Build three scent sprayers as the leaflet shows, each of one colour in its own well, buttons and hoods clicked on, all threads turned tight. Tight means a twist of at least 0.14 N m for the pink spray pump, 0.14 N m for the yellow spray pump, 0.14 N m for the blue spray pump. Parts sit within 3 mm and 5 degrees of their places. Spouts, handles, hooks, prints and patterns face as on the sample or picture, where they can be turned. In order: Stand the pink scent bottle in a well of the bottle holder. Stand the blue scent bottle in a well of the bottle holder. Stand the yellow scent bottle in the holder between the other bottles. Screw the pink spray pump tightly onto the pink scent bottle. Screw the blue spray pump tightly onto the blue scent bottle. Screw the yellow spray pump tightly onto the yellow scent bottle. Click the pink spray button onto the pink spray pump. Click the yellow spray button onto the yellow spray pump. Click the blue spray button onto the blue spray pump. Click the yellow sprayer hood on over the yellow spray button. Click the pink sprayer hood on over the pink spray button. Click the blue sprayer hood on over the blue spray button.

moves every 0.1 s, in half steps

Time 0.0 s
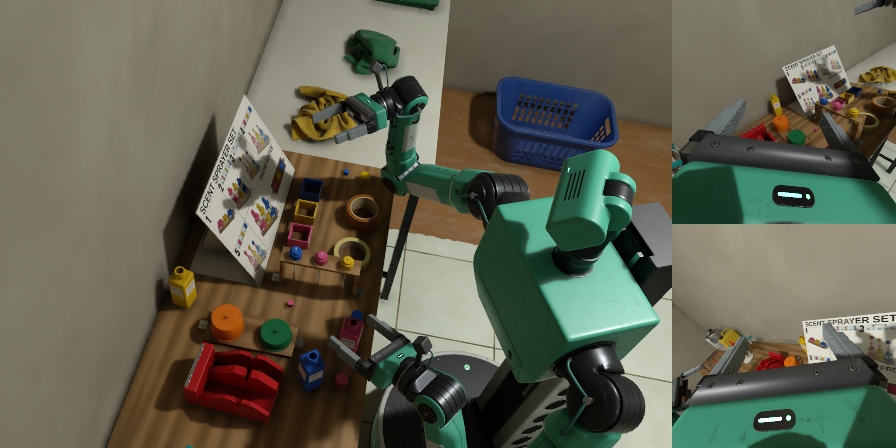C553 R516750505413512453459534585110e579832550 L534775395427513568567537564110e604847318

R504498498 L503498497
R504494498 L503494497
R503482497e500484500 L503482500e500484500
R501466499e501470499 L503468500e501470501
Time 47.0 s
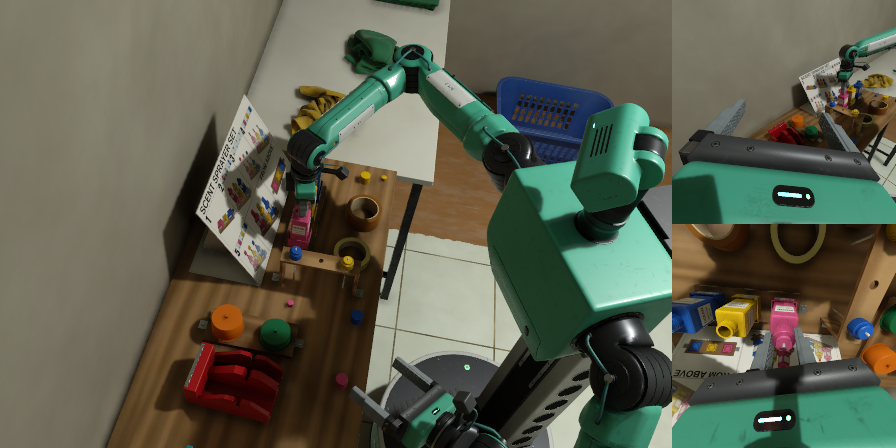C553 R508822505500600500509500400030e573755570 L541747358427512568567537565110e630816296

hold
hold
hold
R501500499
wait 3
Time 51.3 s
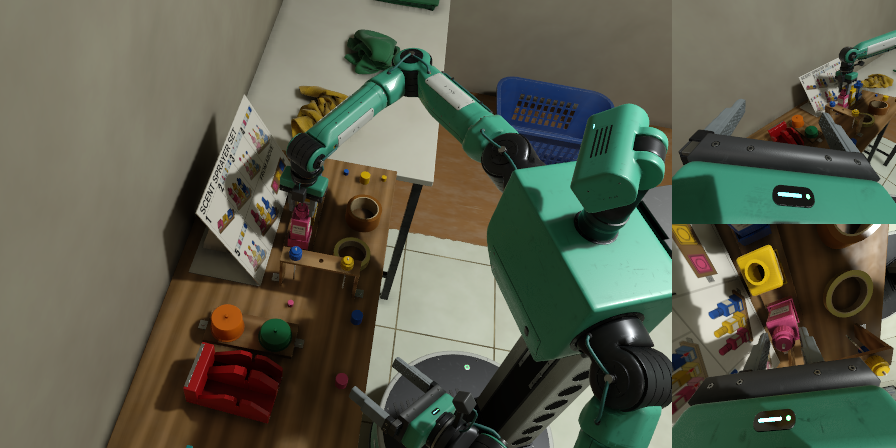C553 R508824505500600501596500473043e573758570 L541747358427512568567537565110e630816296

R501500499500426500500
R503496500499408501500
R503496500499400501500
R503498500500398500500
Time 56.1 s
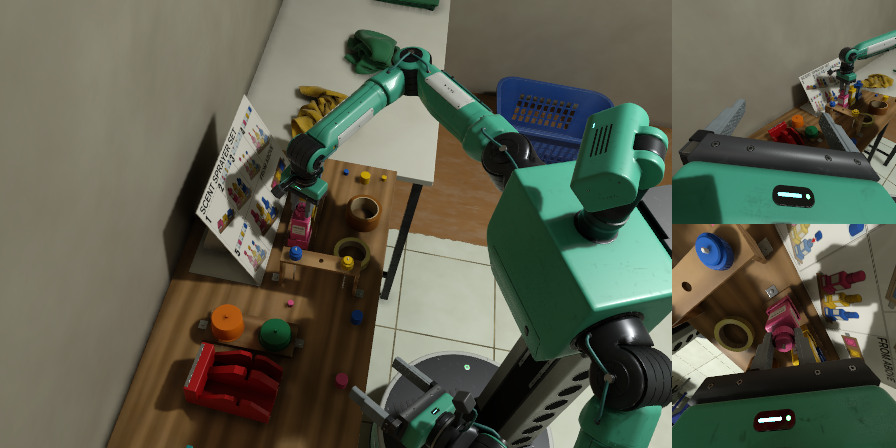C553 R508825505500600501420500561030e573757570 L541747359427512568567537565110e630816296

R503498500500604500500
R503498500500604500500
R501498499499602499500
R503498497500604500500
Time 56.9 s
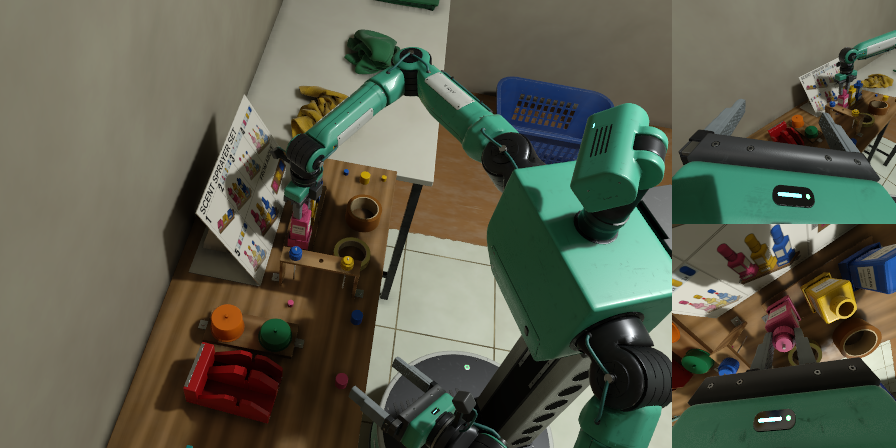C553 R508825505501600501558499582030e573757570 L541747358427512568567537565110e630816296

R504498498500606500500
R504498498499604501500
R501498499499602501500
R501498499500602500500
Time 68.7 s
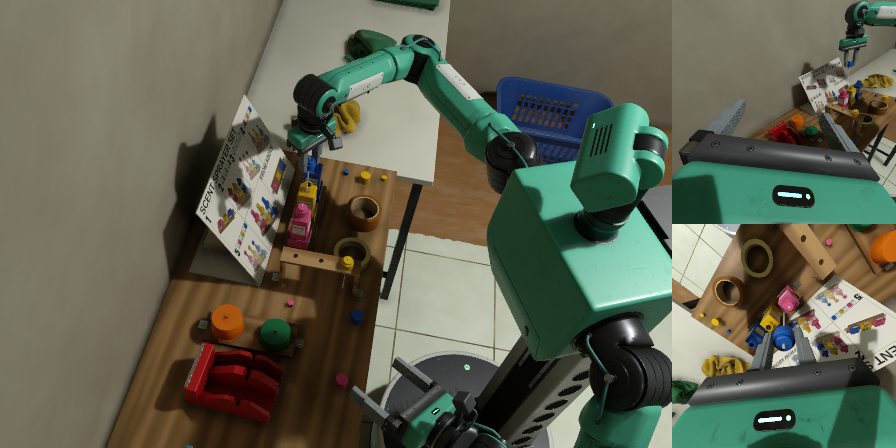C553 R511784511500600500431500428030e577747573 L541747358427512568567537565110e630816296

R517504604500452500500
R516508606500452500500
R514512601500452500500
R514518599501454499500
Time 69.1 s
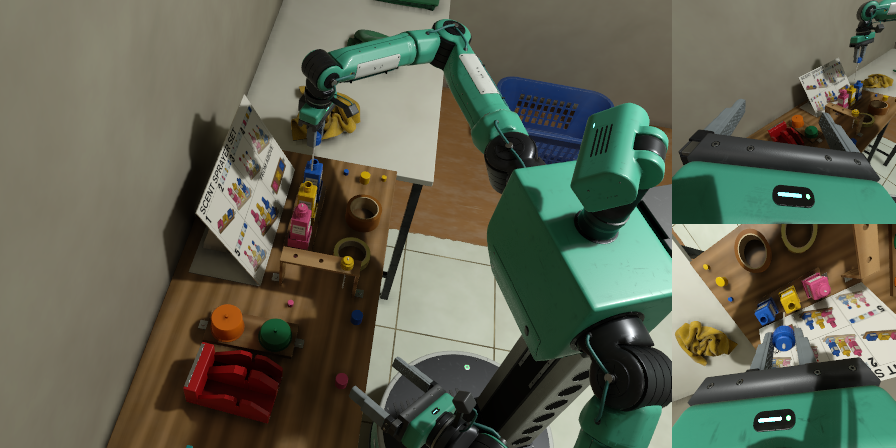C553 R514786534500600500461500408030e595740579 L541747359427512568567537565110e630816296

R512522580503460500500e543486510
R509524552501470501500
R505518527500482500500
R505508510500492500500
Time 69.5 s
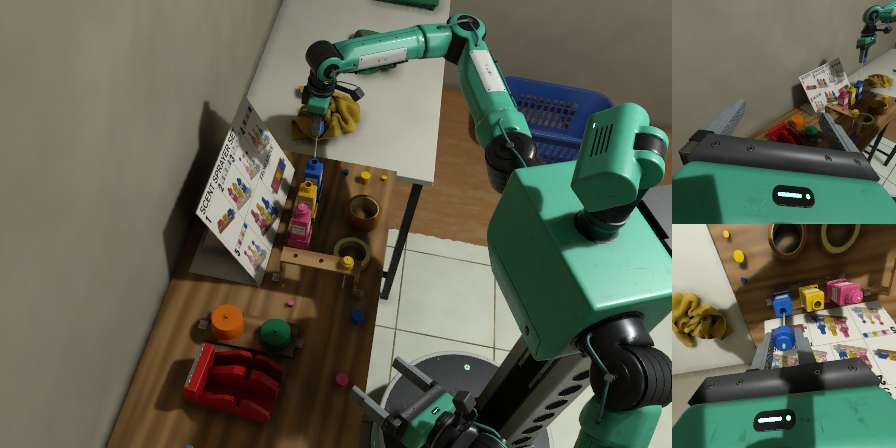C553 R515791547500600500482500402030e602738581 L541747359427513568567537565110e630816296

hold
hold
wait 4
R503496497
hold
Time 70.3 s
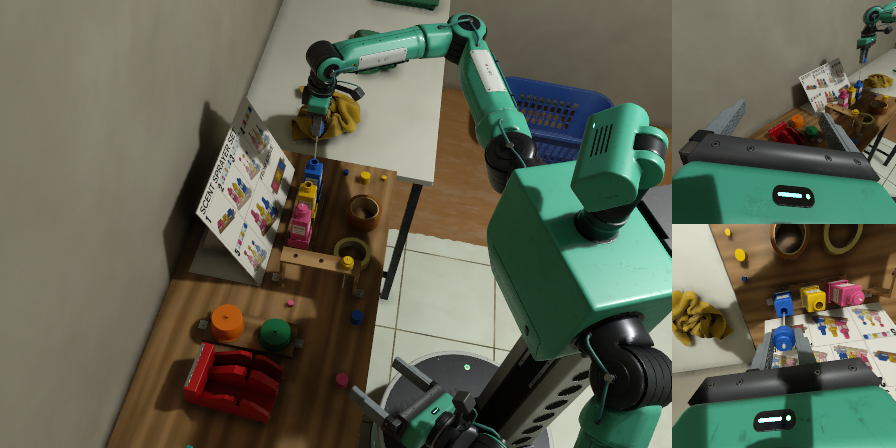C553 R515791547500600500483500401030e602737581 L541747359427513568567537565110e630816296

R503498497
hold
R504506498
R504522498
R503546500
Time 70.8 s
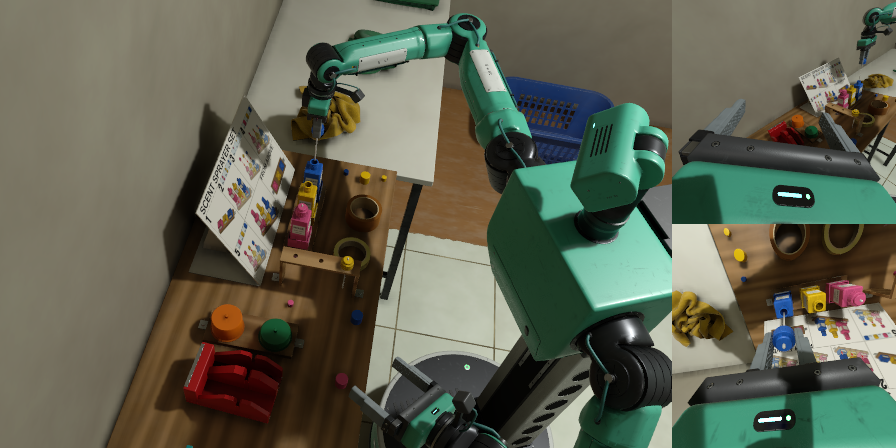C553 R516793547500600500483500401030e602737581 L541747359427512568567537565110e630816296

R501568499
R501582499
R501584499
R504570498
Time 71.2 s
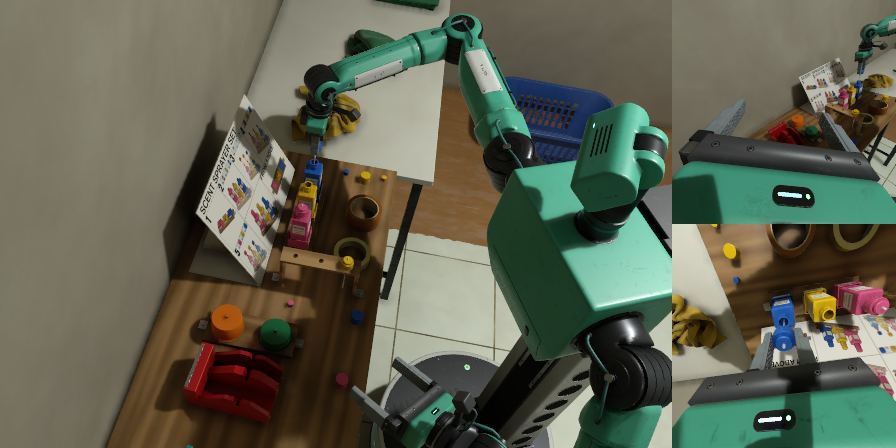C553 R515810547500600500483500401030e600738580 L541747359427513568567537565110e630816296

R504548498
R503526497
R501508499
hold
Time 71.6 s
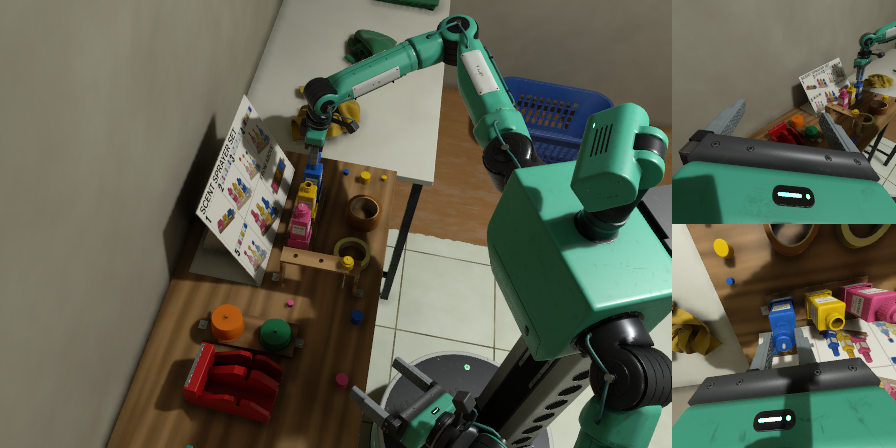C553 R516818547500600500483500401030e599738580 L541747359427512568567537565110e630816296

hold
hold
R507506498503500514500
R510512498505500527500
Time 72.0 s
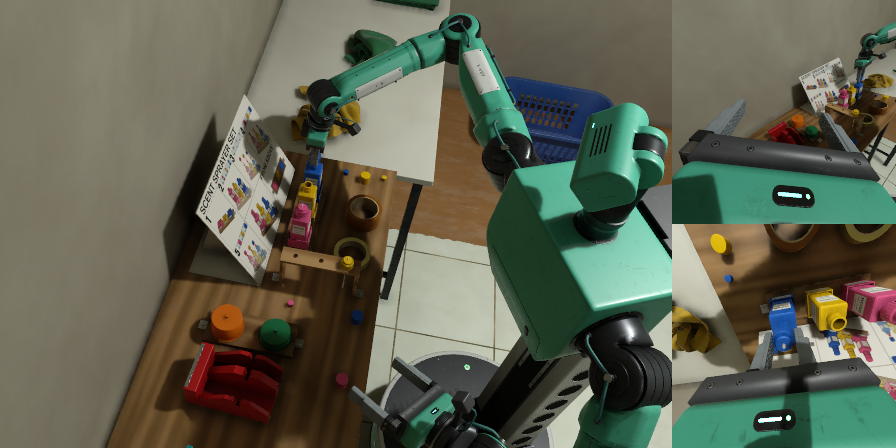C553 R516819547494600502483501401030e601737580 L541747359427513568567537565110e630816296

R510510498504500525500
R506506497502500518500
R499502499
R496500499500500503500
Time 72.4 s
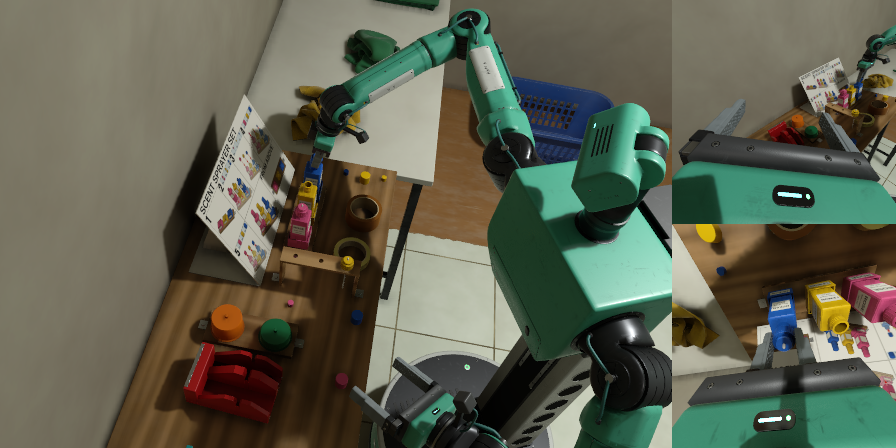C553 R516821547483598503483500401030e606734581 L541747358427512568567537565110e630816296

R494498500
R497498500
R499500499498500487500
R500502500497500477500
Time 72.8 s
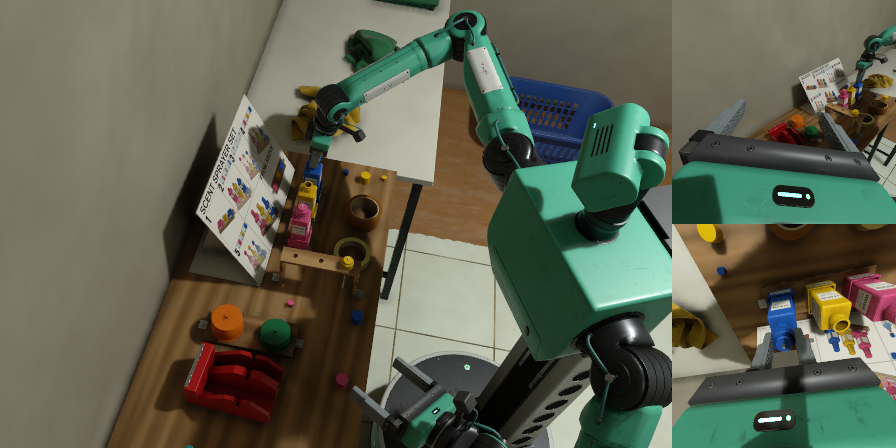C553 R515821547488599502483500401030e603735581 L542747359427512568567537565110e630816296

R500504500495500476500
R504504498497500480500
R506500497500500489500
hold
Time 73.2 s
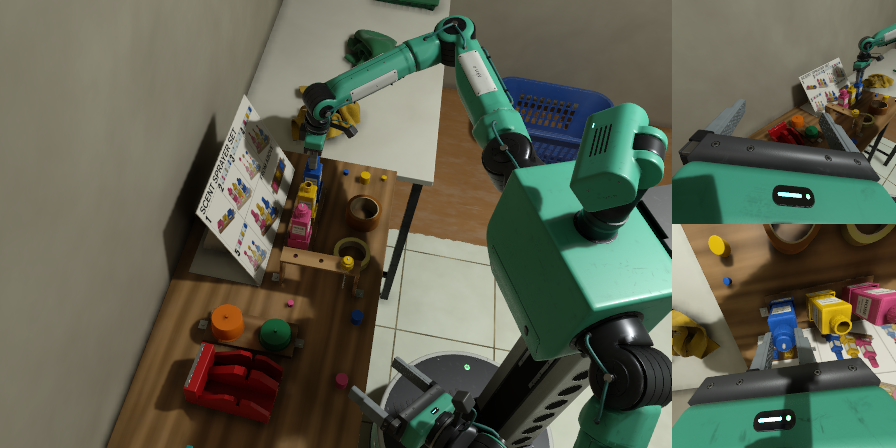C553 R515822547500600500483500401030e598739580 L541747359427513568567537565110e630816296

hold
hold
R503504500
R503510500500504500500
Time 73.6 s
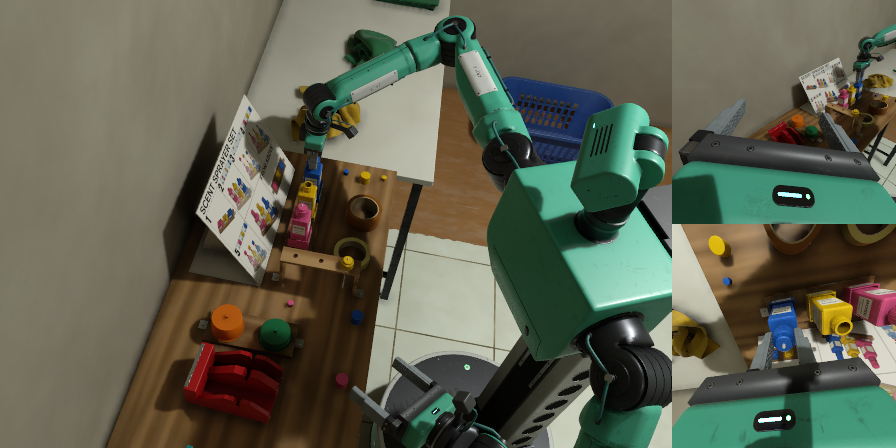C553 R515823547500600501483501401030e598739580 L541747359427513568567537565110e630816296

R503508497500522500500
R503500497500546500500
R503500497499574501500
R503500497499594501500
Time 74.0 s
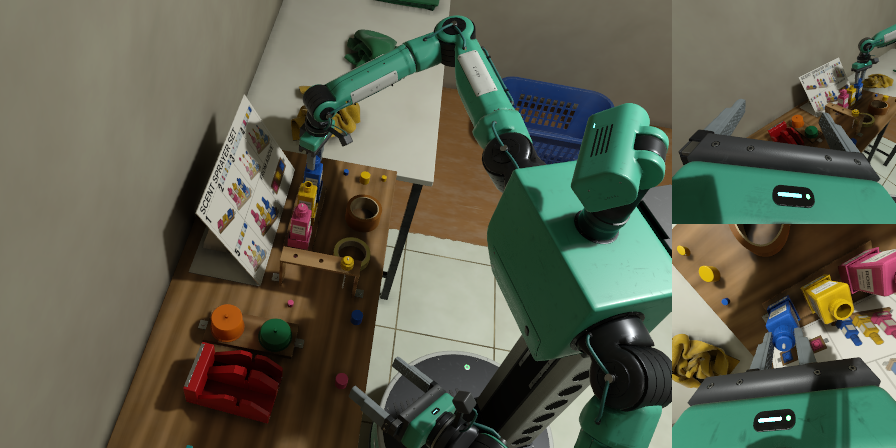C553 R516823547500600501445501417030e598739580 L541747359427512568567537565110e630816296

R501500499499604499500
R501500499499606499500
R503500497500608500500
R504500498500606500500
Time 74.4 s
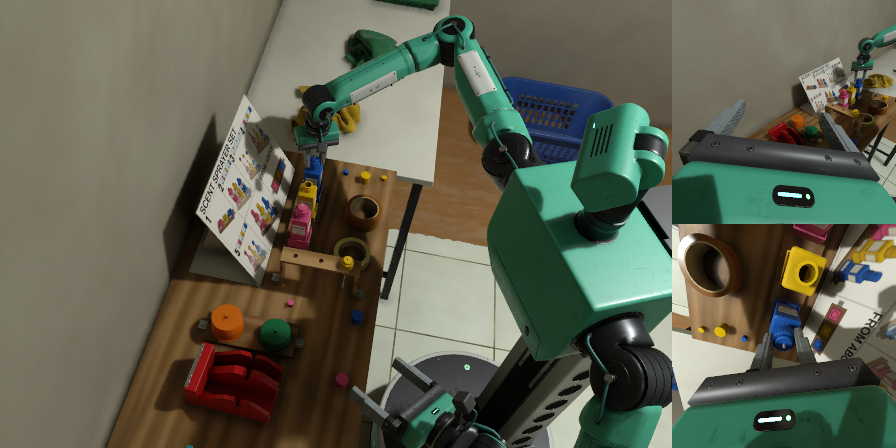C553 R515823547500600501402500480030e597739580 L541747358427512568567537565110e630816296

R504500498499606501500e500508503
R504500498500608500500
R503500497500608500500
R503500497500606500500
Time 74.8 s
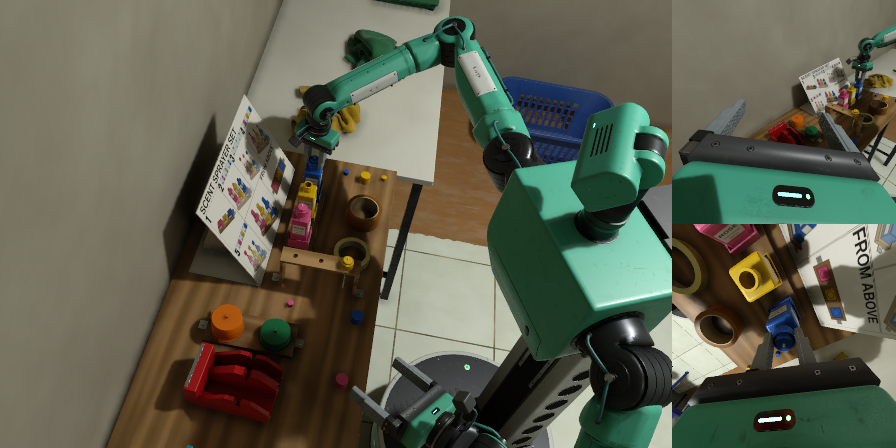C553 R515824547500600501417500555030e598740580 L541747359427512568567537565110e630816296

R504500498500606500500
R504500498500608500500
R504500498499606499500
R504500498499604499500
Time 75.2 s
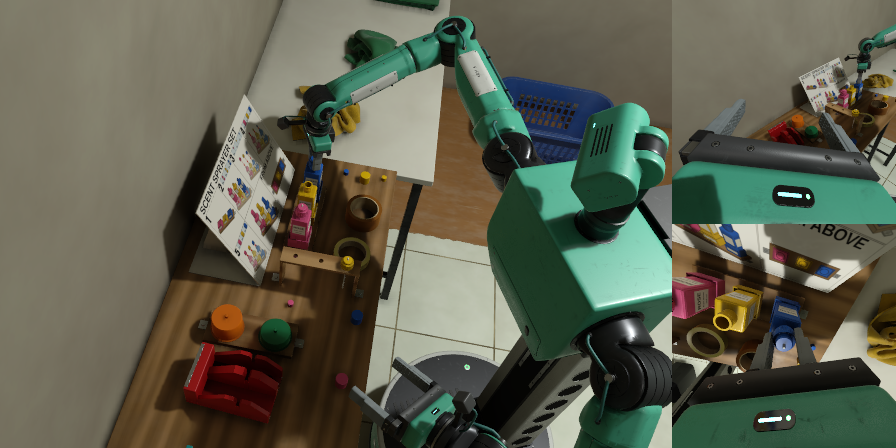C553 R515824547500600500481500598030e598739580 L541747359427512568567537565110e630816296

R503500497500606500500
R503500497500606500500
R504500498499608499500
R504500498499606499500
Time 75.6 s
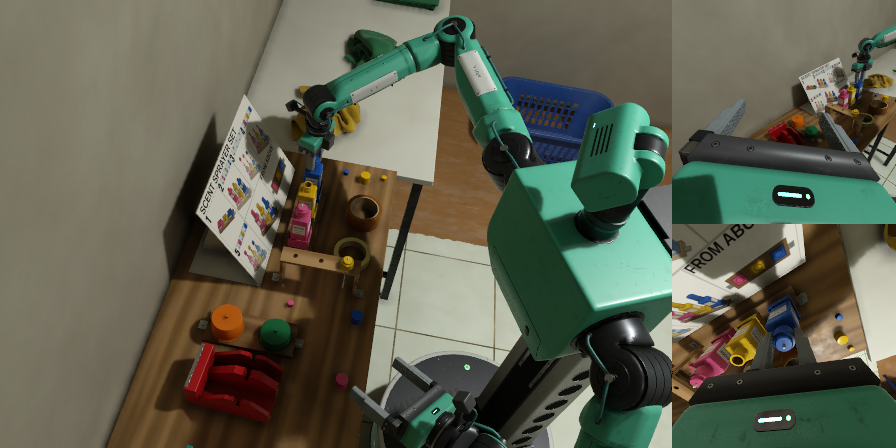C553 R515824547500600500556500583030e597739580 L541747359427512568567537565110e630816296

R503500497499606499500
R503500497500608500500
R503500497500606500500e496510502
R503500497499606499500
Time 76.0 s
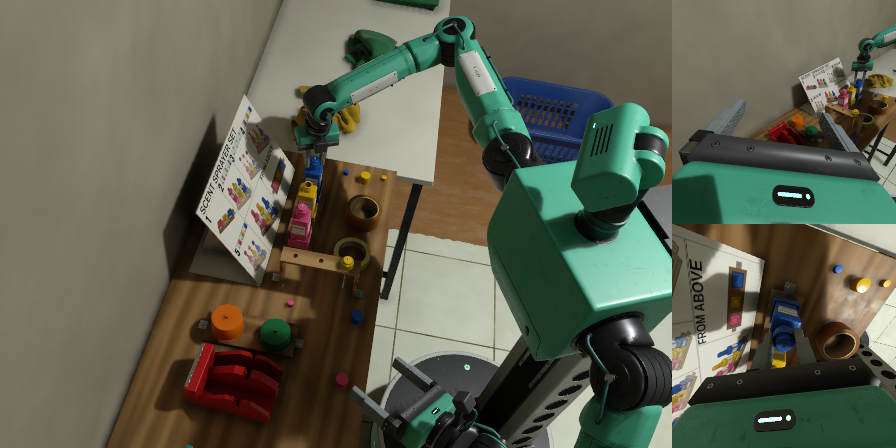C553 R515824547500600501598500518030e598739580 L541747359427512568567537565110e630816296

R503500497499606499500
R504500498500606500500
R503500497500608500500
R503500497499600499500
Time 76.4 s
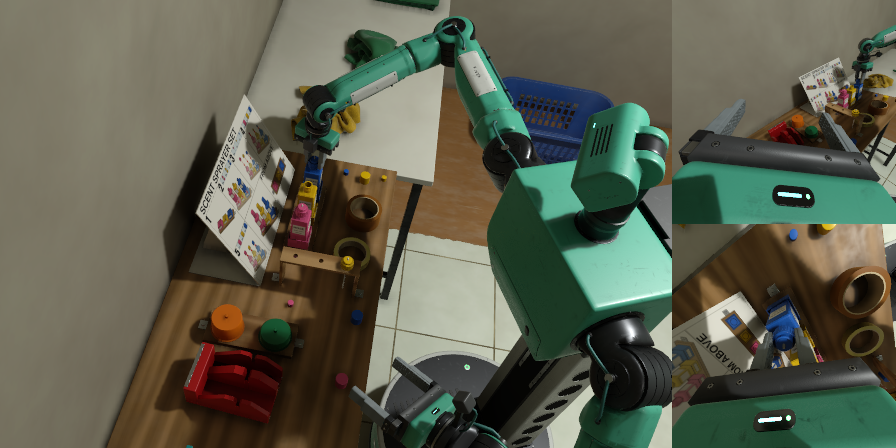C553 R515824547500600501582501443030e597739580 L541747358427512568567537565110e630816296

R503500497499562499500
hold
hold
hold
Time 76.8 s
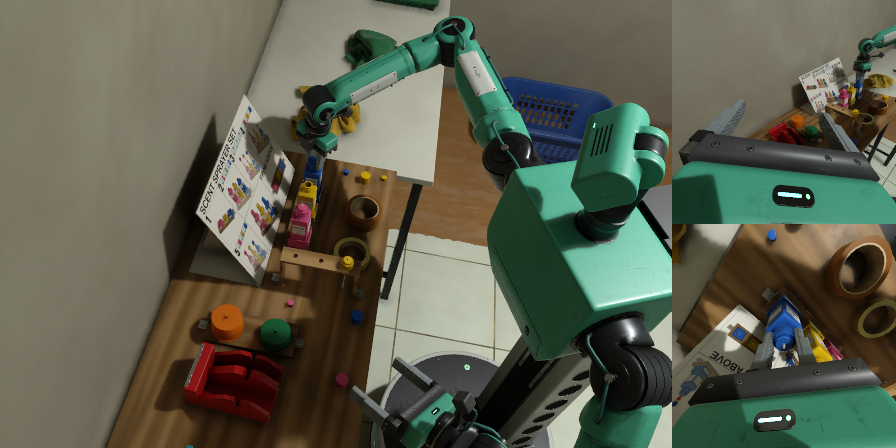C553 R515824547500600501571501429030e597739580 L541747359427512568567537565110e630816296

R503500497500478500513
R503500497500454500500
R503500497499428499500
R503498500499408499500
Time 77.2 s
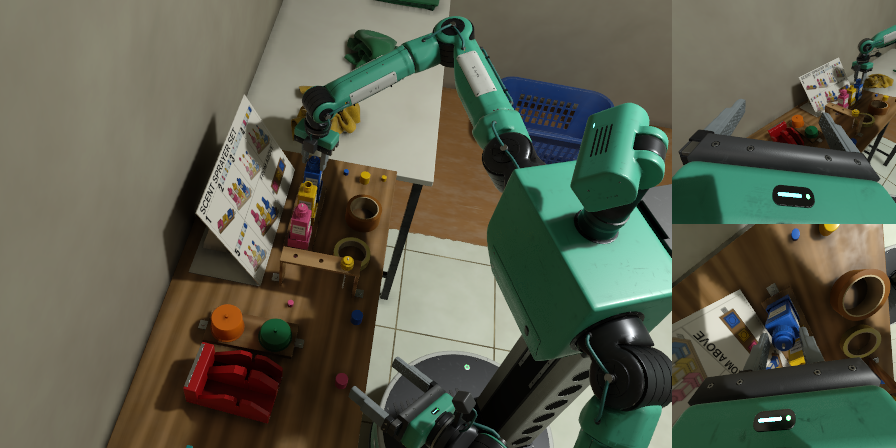C553 R515824547501600500593500462043e597739580 L541747359427513568567537565110e630816296

R503498500499398501500
R503496500499396501500
R503496497500396500500
R501496499501396501500
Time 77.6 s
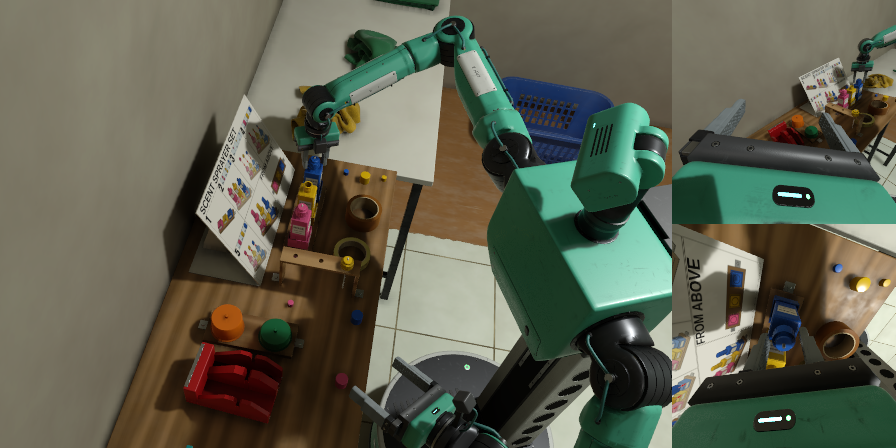C553 R515824547501600500593499538043e597739580 L541747359427512568567537565110e630816296

R503498500500396503500e499508501
R503498500499396501500
R503496497500396500500
R504498498500396500500
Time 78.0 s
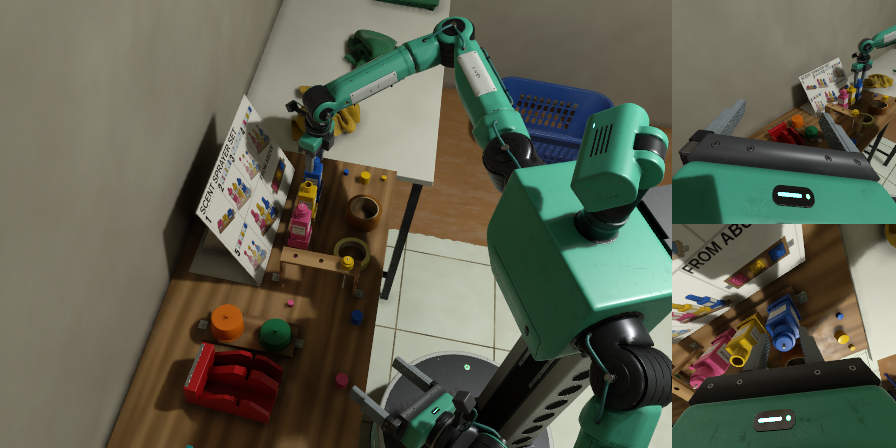C553 R516824547500600500540500592043e597740580 L541747359427513568567537565110e630816296

R501498499500396500500
R501498499500396503500
R501498499500398503500
R503496500500396500500
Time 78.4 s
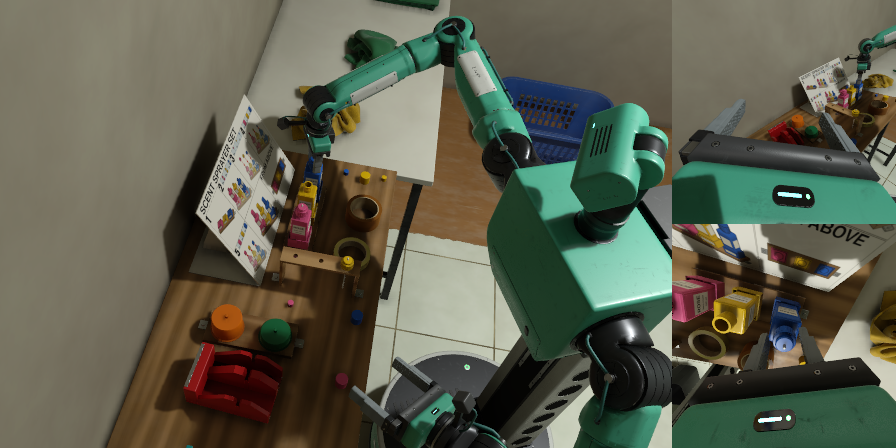C553 R515824547500600500465500594043e597739580 L541747359427512568567537565110e630816296

R504496498500398500500
R503498497500396500500
R501498499500396500500
R503498500500398500500
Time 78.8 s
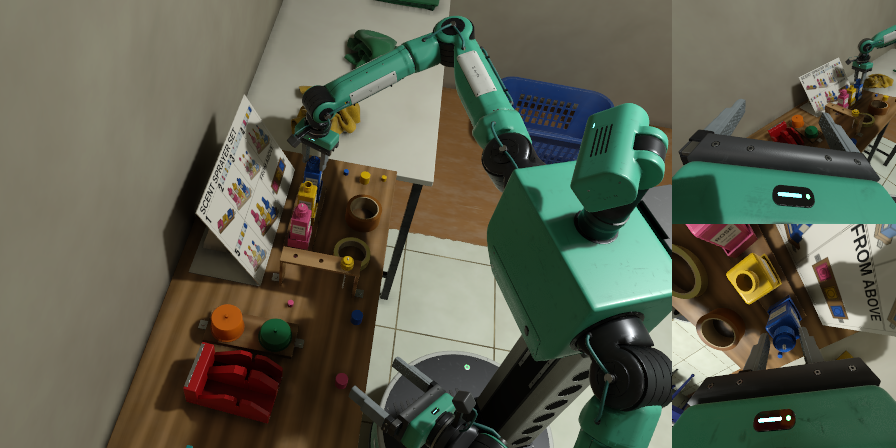C553 R515824547500600500410500543043e597739580 L541747359427513568567537565110e630816296

R503498500500398500500
R503496500499396501500
R501496499499396501500e499506501
R501498499501396501500
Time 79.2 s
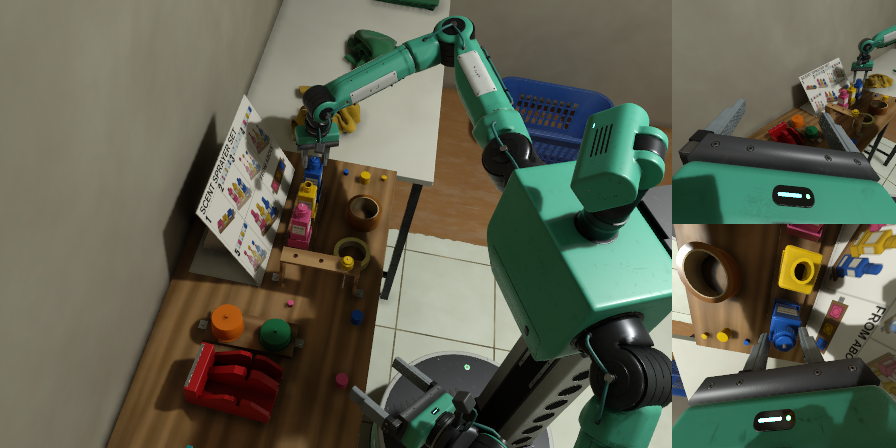C553 R515824547500600500405500468043e597739580 L541747359427512568567537565110e630816296

R501498499501396501500
R504498498500396500500
R504498498500396500500
R503498497500404500500
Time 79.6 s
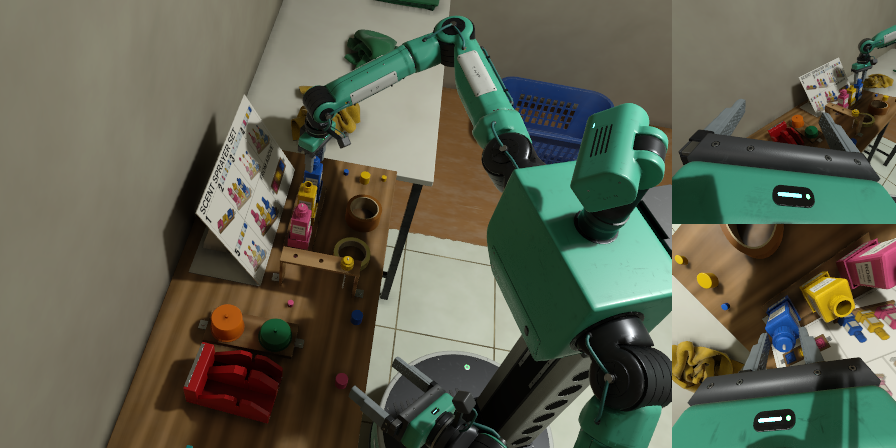C553 R516824547500600500454500411043e597739580 L541747359427512568567537565110e630816296

R501496499500440500500
hold
R503498500500496500500
hold
hold
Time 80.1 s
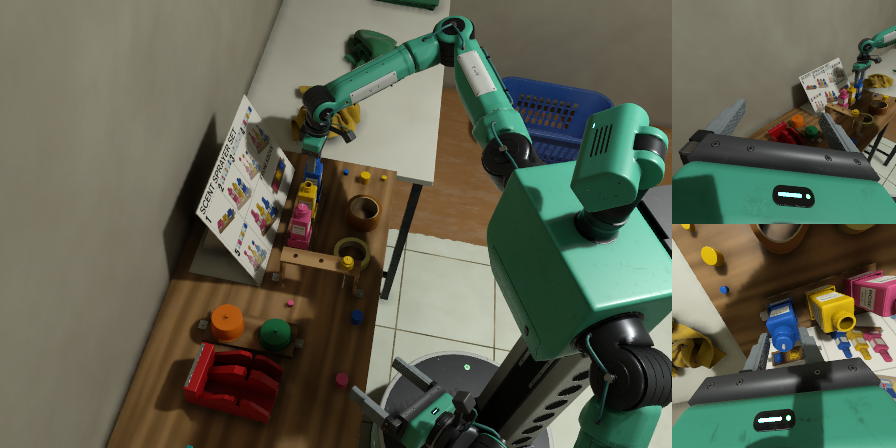C553 R515824547500600500471500404043e597739580 L541747359427513568567537565110e630816296

R503498497500522500460
R503498497500548500460
R501498499500574500460
R503498500500592500490
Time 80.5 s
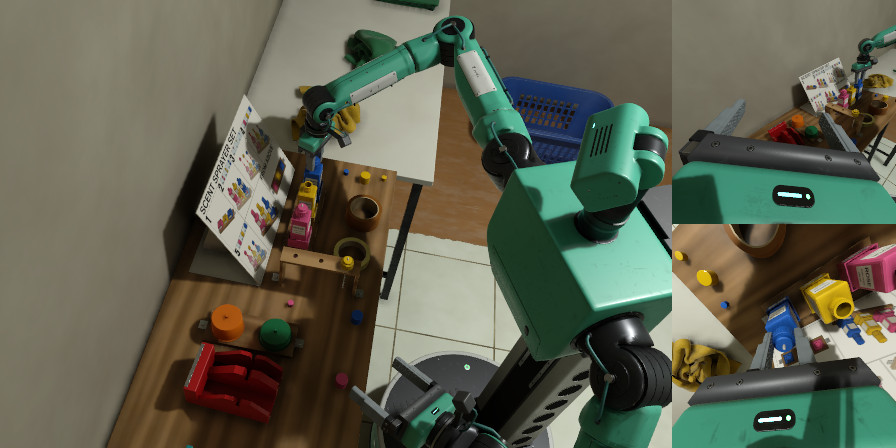C553 R515824547500600500442500418030e597739580 L541747359427512568567537565110e630816296

R503498500500600500490
R504498498500604500490e499508501
R504498498501604499500
R504498498500604497500
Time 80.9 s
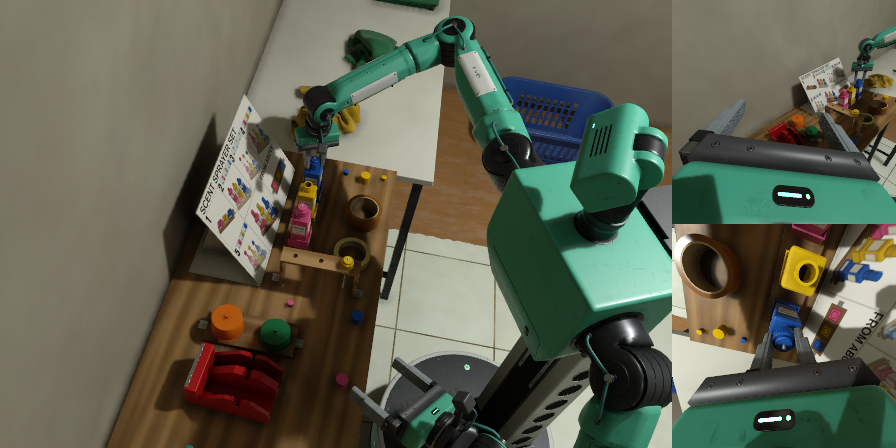C553 R515824547499600500402499480030e598740580 L541747359427513568567537565110e630816296

R504498498500604497500
R504498498500606497500
R504498498501604499500
R504498498500604497500
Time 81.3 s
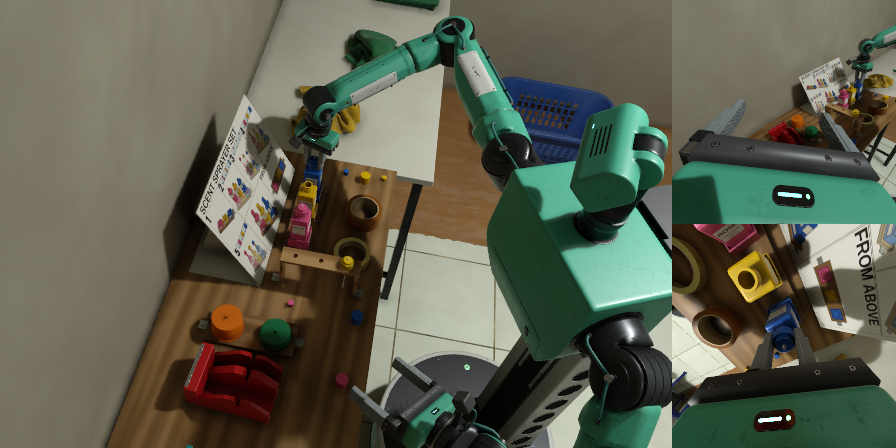C553 R515825547499600501416499555030e597739580 L541747359427513568567537565110e630816296

R504498498499602499500
R504498498499604499500
R504498498499604499500
R503498497500606497500
